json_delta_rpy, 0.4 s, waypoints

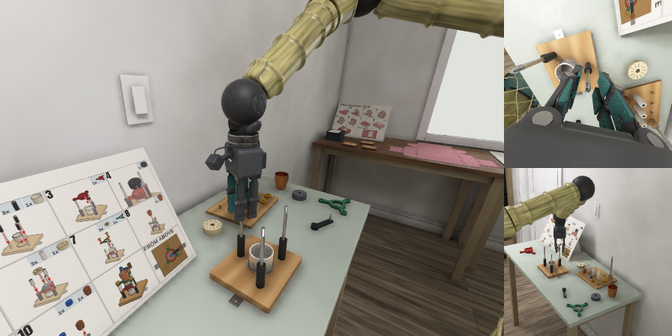R 789 -214 154, 0 0 -100, 45 -89 0, 29. Base. Camera 769 244 423, 0 -94 -35, -100 -1 3

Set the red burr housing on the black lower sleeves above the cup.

{"arm": {"position": {"x": 6.6, "y": 16.7, "z": 53.1}, "rotation": {"roll": -0.1, "pitch": 0.2, "yaw": -0.1}}}
